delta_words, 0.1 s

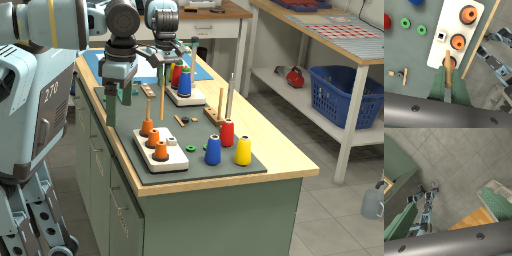R -121 504 1142, 0 100 0, -17 0 -99, 110. L -45 666 1765, 1 100 0, -91 1 -42, 11. Base. Camera 936, 3 42 91, 100 -8 0

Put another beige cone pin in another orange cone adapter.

R right 0 L left 15 down 3 near 28 tipaway 0 close 11 B500500500
